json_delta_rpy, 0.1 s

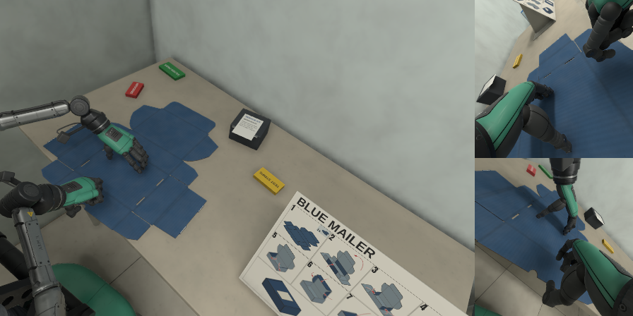R 312 -16 34, 7 -2 -100, 100 0 7, 27, tips 16 17 106, 16 76 107, 6 44 74, -10 40 66, -21 39 60. L 479 24 15, 5 -2 -100, -18 98 -3, 96, tips 15 12 123, 21 -106 124, 4 -106 126, -13 -107 122, -28 -104 102. Base. Camera 136 -512 775, 59 25 -76, 52 -84 13

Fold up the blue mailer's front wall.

{"right": {"position": {"x": 0.0, "y": 0.2, "z": -3.9}, "grip": 0.28}, "left": {"position": {"x": -0.2, "y": 0.3, "z": -1.3}, "middle": {"middle_x": 0.4, "middle_y": -1.0, "middle_z": -1.0}}}
